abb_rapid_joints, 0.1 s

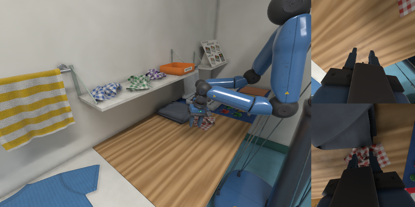R joints -25 16 70 -1 -83 28, 501 -22 858, 6 0 -100, -5 -100 0, 35. L joints 13 -16 120 2 -94 -58, 366 274 938, 17 0 -99, -70 -71 -12, 38. Torso joints 814. Base. Camera 25 942 1408, 63 -66 -41, -74 -67 -6
T_ROB_R: MoveAbsJ [-25.4,16.3,69.6,-1.4,-83.0,28.1], vmax, fine, tool0;
T_ROB_R: g_MoveTo 35.5;
T_ROB_L: MoveAbsJ [13.1,-15.9,119.6,2.1,-94.0,-57.7], vmax, fine, tool0;
T_ROB_L: g_MoveTo 38.3;
Set_torso [814.1];
Set_base [0.0,0.0,0.0];

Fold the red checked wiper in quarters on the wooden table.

T_ROB_R: MoveAbsJ [-25.5,14.5,75.9,-1.7,-87.1,33.1], vmax, fine, tool0;
